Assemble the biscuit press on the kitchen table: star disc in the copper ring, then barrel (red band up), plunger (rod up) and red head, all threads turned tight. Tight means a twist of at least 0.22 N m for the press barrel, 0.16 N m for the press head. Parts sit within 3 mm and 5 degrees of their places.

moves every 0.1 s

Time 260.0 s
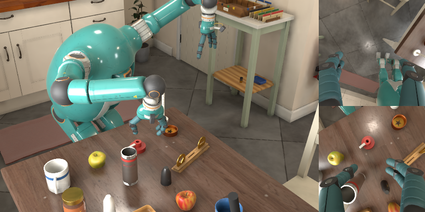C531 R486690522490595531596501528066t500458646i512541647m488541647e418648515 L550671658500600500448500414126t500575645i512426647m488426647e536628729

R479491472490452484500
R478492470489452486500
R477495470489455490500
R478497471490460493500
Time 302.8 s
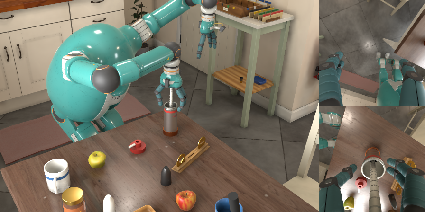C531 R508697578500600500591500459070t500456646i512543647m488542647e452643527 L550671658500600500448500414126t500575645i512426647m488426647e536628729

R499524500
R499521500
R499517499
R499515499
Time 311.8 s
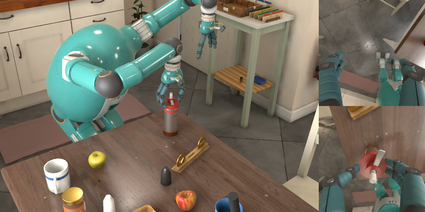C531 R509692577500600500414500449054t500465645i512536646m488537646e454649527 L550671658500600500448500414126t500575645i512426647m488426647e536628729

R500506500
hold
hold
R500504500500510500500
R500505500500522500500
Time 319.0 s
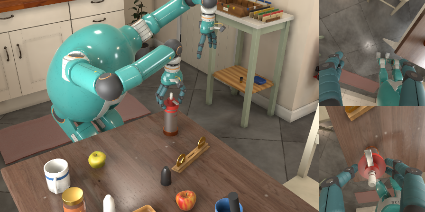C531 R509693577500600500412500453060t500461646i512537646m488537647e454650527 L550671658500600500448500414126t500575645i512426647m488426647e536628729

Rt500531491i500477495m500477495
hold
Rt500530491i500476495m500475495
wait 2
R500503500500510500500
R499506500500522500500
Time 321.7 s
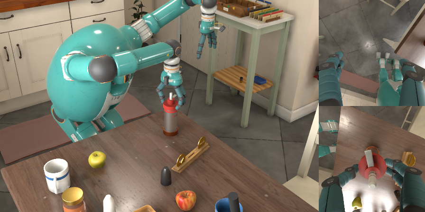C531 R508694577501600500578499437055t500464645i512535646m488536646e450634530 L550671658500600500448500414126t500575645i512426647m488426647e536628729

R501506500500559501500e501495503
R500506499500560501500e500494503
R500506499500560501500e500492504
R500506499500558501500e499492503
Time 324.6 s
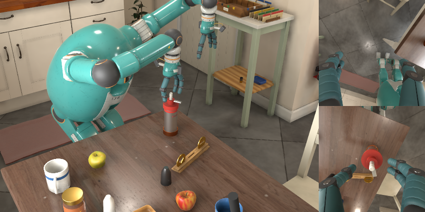C531 R508683577500600500547500588073t500455645i512544646m488544647e452639529 L550671658500600500448500414126t500575645i512426647m488426647e536628729

R500500500500441500500
R501501500500441501500e504507500
R500500500501441501500
R500500500501441500500
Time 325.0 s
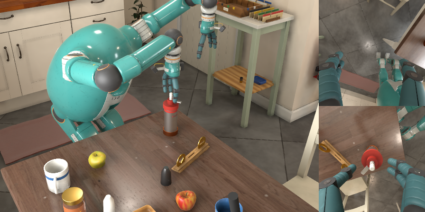C531 R508683577500600500460500592073t500455645i512544646m488544647e454643529 L550671658500600500448500414126t500575645i512426647m488426647e536628729

R500500500501441500500e500500500
R500500500500441500500e499495501
R500501500500441500500t500501500i500499500m500499500
R500509500501441500500t500505500i500496500m500496500e500501500
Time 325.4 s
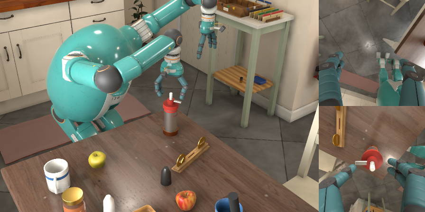C531 R508684577500600500404500527073t500455645i512544646m488544647e454645528 L550671658500600500448500414126t500575645i512426647m488426647e536628729

R500516500501443500500t500501500i500499500m500499500e499502499
R499521500500454500500t500505500i500496500m500496500e500511497
R499523500500467500500t500504500i500496500m500496500e500515496
R500515500501482500500t500505500i500495500m500495500e500509498
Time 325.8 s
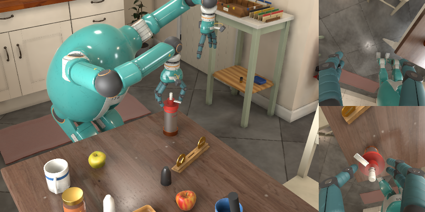C531 R508692577500600499409500458065t500459645i512541646m488541647e454648527 L550671658500600500448500414126t500575645i512426647m488426647e536628729

Rt500505500i500495500m500495500
Rt500500501i500495500m500495500
Rt500499500i500499500m500499500
Rt500511498i500493499m500492499
Rt500524494i500485497m500485497
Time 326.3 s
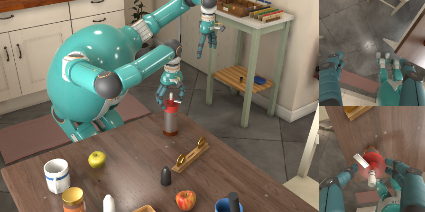C531 R508693577500600500411500454059t500461645i512537646m488537647e454649527 L550671658500600500448500414126t500575645i512426647m488426647e536629729

Rt500532491i500477495m500477495
hold
Rt500530491i500476495m500475494
hold
R500501500
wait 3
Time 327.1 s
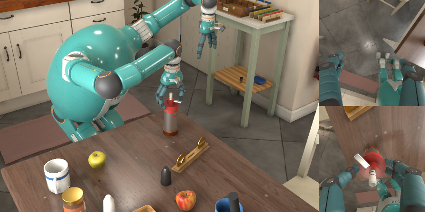C531 R508693577500600500411500454055t500464645i512536646m488536646e454649527 L550671658500600500448500414126t500575645i512426647m488426647e536629729

R500504500500509500500
R500508500499522500500
R499508500499538500500
R499507500500551500500e497496499
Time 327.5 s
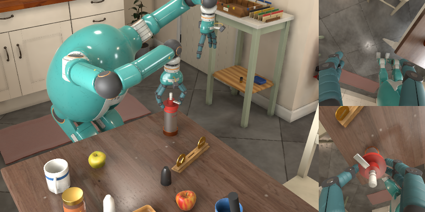C531 R508694577501600500401501485055t500464645i512536646m488536646e454648527 L550671658500600500448500414126t500575645i512426647m488426647e536629729

R499507500500557501500e498495500
R499507500500559501500e498495500
R499507500500559500500e498496500
R499507500499559500500e499495501
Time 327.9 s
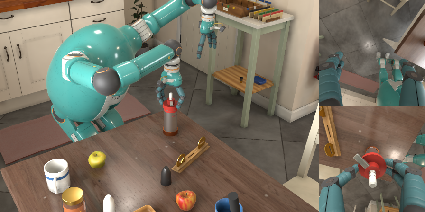C531 R508694577501600500425500566055t500463645i512536646m488536646e452645527 L550671658500600500448500414126t500575645i512426647m488426647e536628729

R500507501499559501500e500496501
R500507501500559501500e498495500
R500507501500559500500e498493501
R500507500499560500500
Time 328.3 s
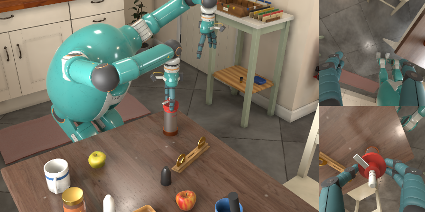C531 R508694577501600500504500600056t500463645i512536646m488536646e452641528 L550671658500600500448500414126t500575645i512426647m488426647e536628729

R500507500499559501500
R500507501500559500500
R500507501500559500500e499493502
R500507500499559501500t500531491m500477495e499490503
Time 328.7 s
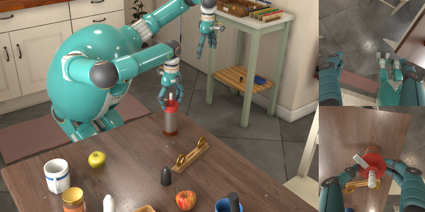C531 R508694577501600500580499560055t500463645i512535646m488536646e451639528 L550671658500600500448500414126t500575645i512426647m488426647e536628729

R500507500499559501500
R500507500499559500500
R501507500500560500500e499494502
R501507500500559500500e499492503
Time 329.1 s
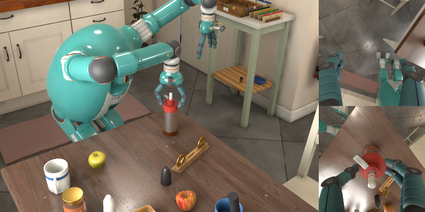C531 R508694577501600500597499476055t500463645i512535646m488536646e450635529 L550671658500600500448500414126t500575645i512426647m488426647e536628729

R500507500500559501500e500493503
R500507500500559501500e500493503
R501507500499559501500e500493503
R500507500499559500500e501494504
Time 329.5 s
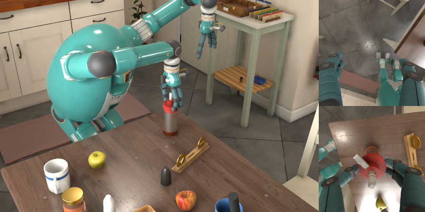C531 R508694577500600500553500415055t500463645i512536646m488536646e450631531 L550671658500600500448500414126t500575645i512426647m488426647e536628729

R500507500499560500500e499493503
R500506500500558501500e499492504
R500503500500549501500
R500500500500538500500t500523494i500482497m500482497
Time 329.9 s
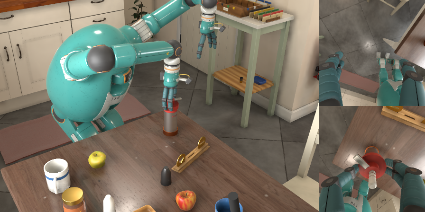C531 R508694577500600500470500405055t500463645i512536646m488536646e449627533 L550671658500600500448500414126t500575645i512426647m488426647e536628729

R500500500500521500500t500508499i500494500m500494500
Rt500499500i500501500m500501500
Rt500498500i500502500m500502500
R500500500500501500500t500498500i500502500m500502500
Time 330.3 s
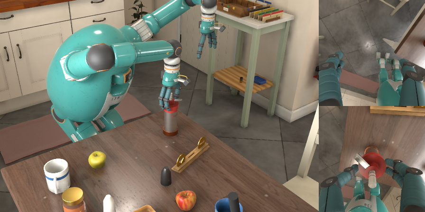C531 R508694577500600500446500416060t500461645i512538646m488538646e449626533 L550671658500600500448500414126t500575645i512426647m488426647e536628729

hold
R500498500500498500500t500496500i500504500m500504500
R500485500500490500500t500494500i500506500m500506500
R500472500500480500500m500505500
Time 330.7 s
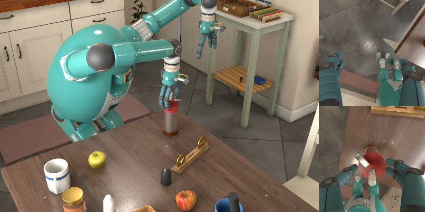C531 R508691577500600500451500413067t500458645i512541646m488541647e448626533 L550671658500600500448500414126t500575645i512426647m488426647e536628729

R500476500500464500500e498496501
R500488500501451500500t500505500i500495500m500495500e501504498
R500496499501445500500t500513500i500488500m500488500e502508496
R500500499501444500500i500488500m500488500e503510496
